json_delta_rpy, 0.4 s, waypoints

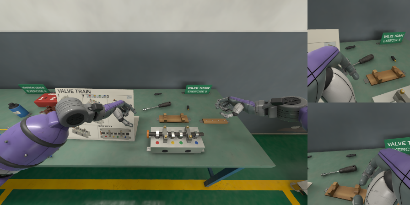R 459 -314 202, -6 76 -64, 100 8 0, 10, tips 17 29 107, 18 65 108, 7 44 74, -10 40 66. L 416 97 209, -6 -64 -77, -100 9 0, 38, tips 15 -10 125, 15 -83 125, 6 -43 75, -10 -40 66. Base. Head 0 42. Camera 117 0 575, 74 0 -67, 0 -100 0

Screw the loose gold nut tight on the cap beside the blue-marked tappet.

{"right": {"position": {"x": -0.2, "y": 0.6, "z": -0.2}, "grip": 0.11, "thumb": {"thumb_x": -0.5, "thumb_y": 0.1, "thumb_z": -0.2}, "index": {"index_x": 0.6, "index_y": 0.0, "index_z": 0.5}, "middle": {"middle_x": 0.0, "middle_y": 0.1, "middle_z": 0.2}, "ring": {"ring_x": 0.0, "ring_y": 0.0, "ring_z": 0.1}}, "left": {"position": {"x": -12.5, "y": -45.7, "z": -93.3}, "rotation": {"roll": -0.2, "pitch": 0.1, "yaw": 5.0}, "thumb": {"thumb_x": 0.1, "thumb_y": 0.2, "thumb_z": 0.0}, "index": {"index_x": 0.0, "index_y": 0.4, "index_z": 0.0}, "middle": {"middle_x": 0.0, "middle_y": 0.0, "middle_z": 0.1}, "ring": {"ring_x": 0.0, "ring_y": 0.0, "ring_z": 0.1}}, "base": {"forward": 0.1, "left": 0.1, "turn_left": 0.0}, "head": {"pan": -0.1, "tilt": -0.1}}
